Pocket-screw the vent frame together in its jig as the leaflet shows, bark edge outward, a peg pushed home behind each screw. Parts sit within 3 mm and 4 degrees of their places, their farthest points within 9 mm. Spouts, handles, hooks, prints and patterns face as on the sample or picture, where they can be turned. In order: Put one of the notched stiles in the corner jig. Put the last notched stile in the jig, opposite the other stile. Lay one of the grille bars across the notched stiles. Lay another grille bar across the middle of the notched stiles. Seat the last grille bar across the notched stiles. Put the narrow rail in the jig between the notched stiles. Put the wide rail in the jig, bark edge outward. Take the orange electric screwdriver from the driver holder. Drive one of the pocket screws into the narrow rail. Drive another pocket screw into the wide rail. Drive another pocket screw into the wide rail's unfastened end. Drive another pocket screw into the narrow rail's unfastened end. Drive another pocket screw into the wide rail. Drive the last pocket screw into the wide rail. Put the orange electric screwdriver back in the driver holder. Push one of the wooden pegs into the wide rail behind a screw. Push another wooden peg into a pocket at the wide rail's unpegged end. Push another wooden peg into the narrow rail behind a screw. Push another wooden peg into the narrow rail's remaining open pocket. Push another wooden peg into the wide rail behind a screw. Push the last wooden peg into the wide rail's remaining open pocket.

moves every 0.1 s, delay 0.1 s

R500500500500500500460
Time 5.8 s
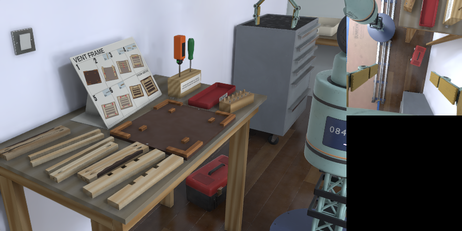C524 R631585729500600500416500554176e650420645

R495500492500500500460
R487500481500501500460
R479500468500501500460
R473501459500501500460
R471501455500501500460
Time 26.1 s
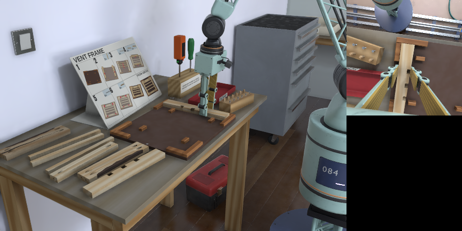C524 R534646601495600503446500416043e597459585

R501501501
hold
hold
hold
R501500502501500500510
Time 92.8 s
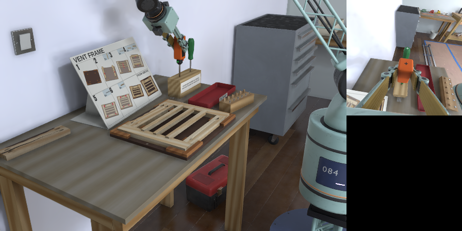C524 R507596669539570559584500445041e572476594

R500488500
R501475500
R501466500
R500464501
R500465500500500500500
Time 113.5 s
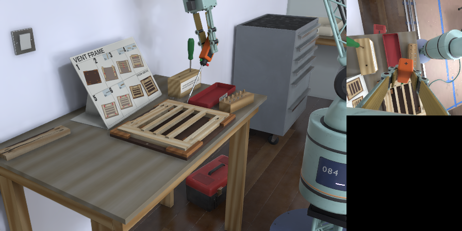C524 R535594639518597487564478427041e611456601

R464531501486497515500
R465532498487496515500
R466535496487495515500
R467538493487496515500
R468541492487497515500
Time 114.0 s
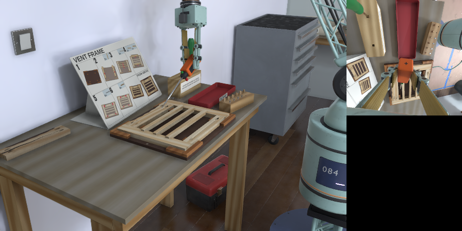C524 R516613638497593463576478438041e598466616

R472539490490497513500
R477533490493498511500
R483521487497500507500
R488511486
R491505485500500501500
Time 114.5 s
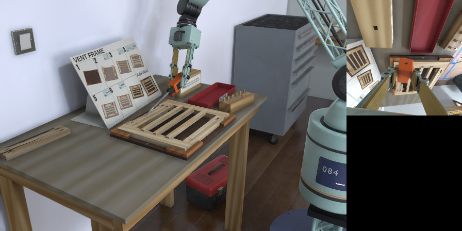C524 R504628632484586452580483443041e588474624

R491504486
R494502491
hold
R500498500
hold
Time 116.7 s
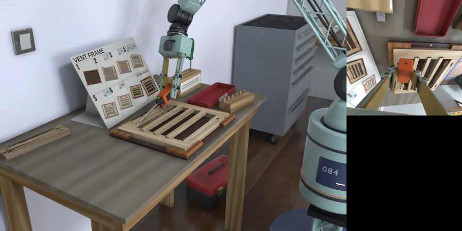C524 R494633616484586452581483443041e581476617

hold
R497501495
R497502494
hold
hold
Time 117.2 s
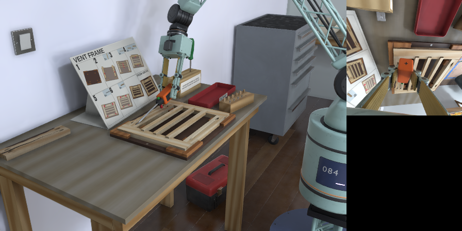C524 R494633616484586452581484443041e580476617

R496501494
hold
R496502494
R497502494
R497502493
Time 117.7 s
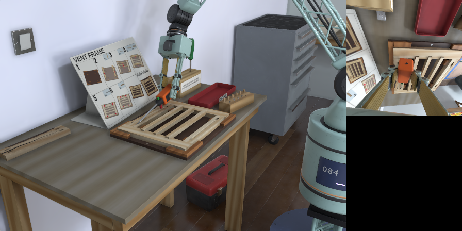C524 R494634616484586452581484444041e580476617

hold
hold
R496502494
hold
hold
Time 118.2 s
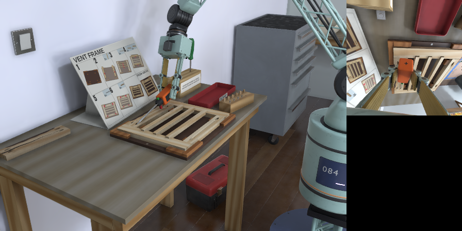C524 R494634615484586452581484444041e580476617

R497502493
hold
hold
R496501494
R496502494
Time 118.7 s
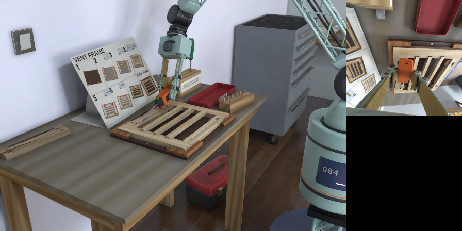C524 R494634615484586452581484444041e580476616

R496502493
hold
hold
R496502493
hold
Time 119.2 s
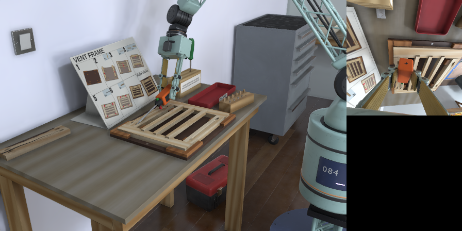C524 R493634615484586452581484444041e580476616

R496502493
R496502492
R495502492
R496503492
R496503492
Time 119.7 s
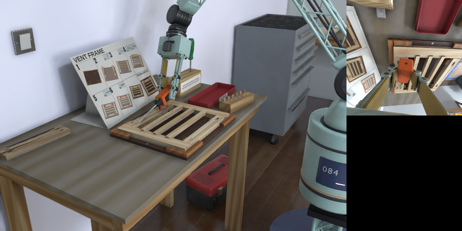C524 R493634614484586452581484444041e580476616

hold
hold
R496502493
hold
hold
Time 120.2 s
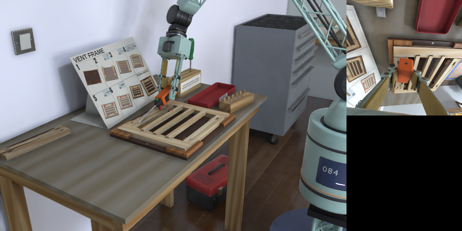C524 R493634614484586453581485444041e580476616

R499500498
R503498503
R507495510499501499500
R511493516
R514491523
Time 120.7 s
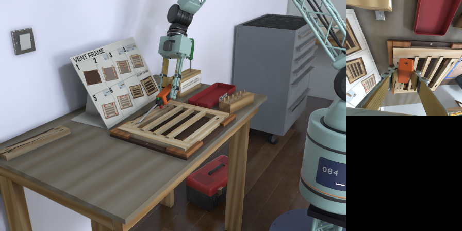C524 R496632617484586452580483443041e582476617

R517489525
R521479522504499497500
R525468516509498494500
R529460511513497491500
R531458509515496490500
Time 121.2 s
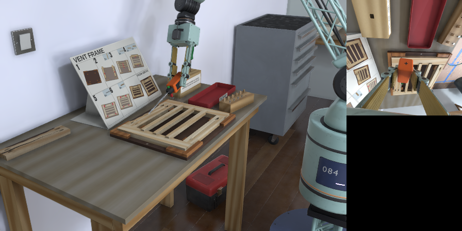C524 R508620628490592461580484443041e594467614

R531459507516497490500
R531462506517497490500
R532465504516497489500
R533467502516498489500
R534469501516498489500
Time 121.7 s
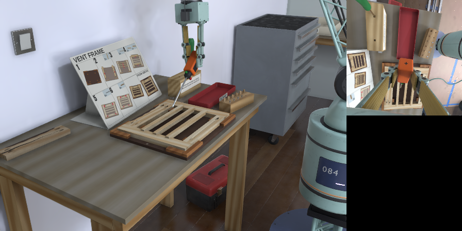C524 R527599631510599493580488442041e610456597

R535469500516497490500
R536469501516497490500
R537468501516497490500
R538467501516497490500
R539467501517498490500
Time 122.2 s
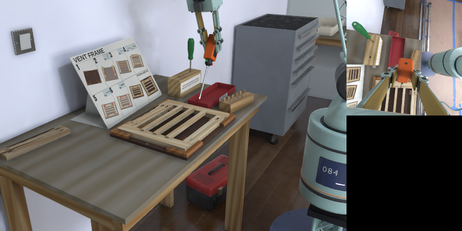C524 R547583632525594523582493443041e625449583

R539469501517498491500
R539474501517498491500
R540481499516499491500
R539488498516499491500
R536499497516499491500
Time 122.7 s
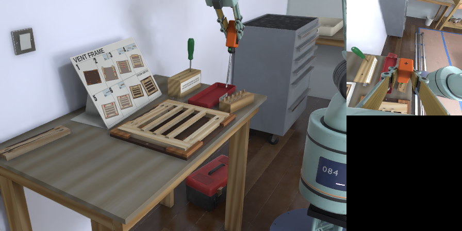C524 R567573632534580549583499445041e639445574

R530509496513499493500
R518515497508500495500
R508517499
R501517500
R500514500
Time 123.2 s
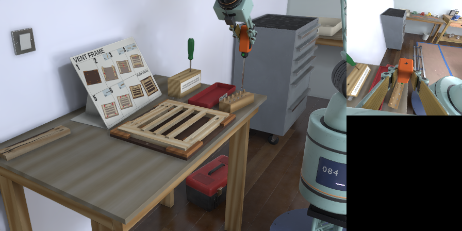C524 R576581631539570560584500445041e633446573

R500508499
R500502499500499500500
hold
hold
hold
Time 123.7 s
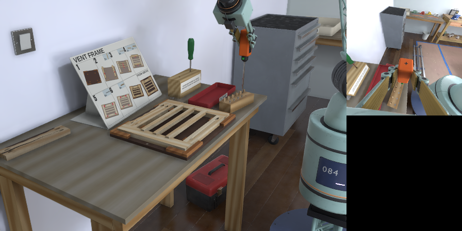C524 R576583631539570560584500446041e632447573

hold
R500500500
hold
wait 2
R500502500
R499504501
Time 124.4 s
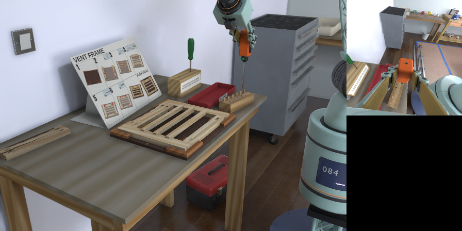C524 R576583631539570560584500446041e632447573

R499505501
R500504500
R501503499
R500503499
R500503500
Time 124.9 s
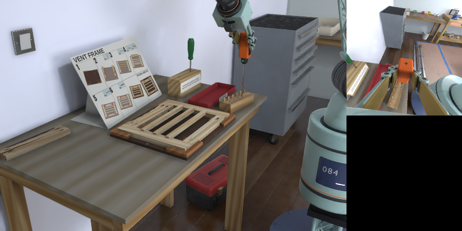C524 R576585631539570560584500446041e630447573

hold
hold
hold
hold
hold
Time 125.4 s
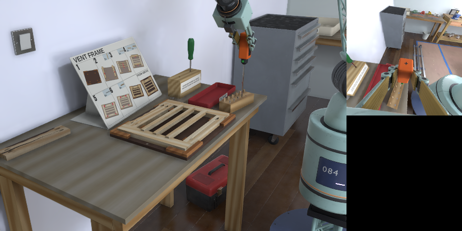C524 R576586631539570560584500446041e630447573

R500495500
R500489500
R500483500
R500479500
R500478500
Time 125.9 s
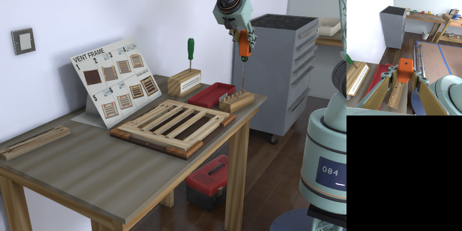C524 R576581631539570559584500446041e635446573

R500480500
R500488500
R500495500
hold
hold
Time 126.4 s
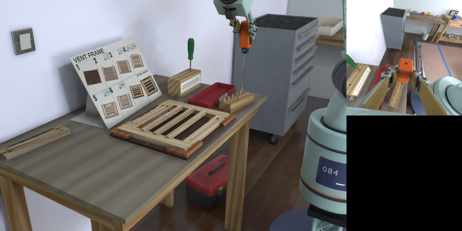C524 R576574631539570560584500446041e638445572

R491497497498496497500
R482495493497492494500
R475496489496489491500
R471498488495486490500
R470500487494485490500
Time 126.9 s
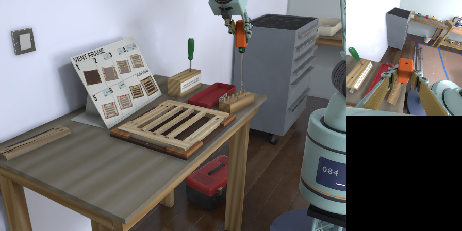C524 R568573628538569561590488457041e631447571

R470501486494485490500
R470502485494485490500
R470503484494485490500
R471503483494485490500
R471504483494485489500
